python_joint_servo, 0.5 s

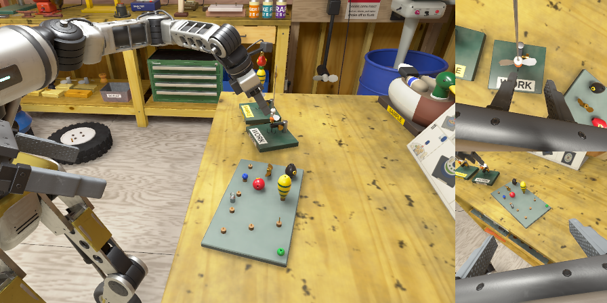R joints 50 44 -18 140 -103 87 9, 378 -102 280, 51 64 -58, 84 -52 16, 110. L joints 64 79 -61 110 -120 79 62, 471 440 128, 43 25 -87, 51 -86 0, 42. Torso joints 380. Base. Camera 654 -317 505, -30 77 -56, 94 35 -1
right.servo_j([0.871, 0.760, -0.322, 2.436, -1.798, 1.527, 0.163])
right.gripper.move(0.110)
left.servo_j([1.111, 1.375, -1.073, 1.911, -2.091, 1.380, 1.075])
left.gripper.move(0.042)
torso.move(0.380)
base.move(0.000, 0.000, 0.000)

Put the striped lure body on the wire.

right.servo_j([0.870, 0.761, -0.322, 2.436, -1.799, 1.526, 0.163])
left.servo_j([1.189, 1.100, -1.125, 1.875, -2.125, 1.406, 0.949])
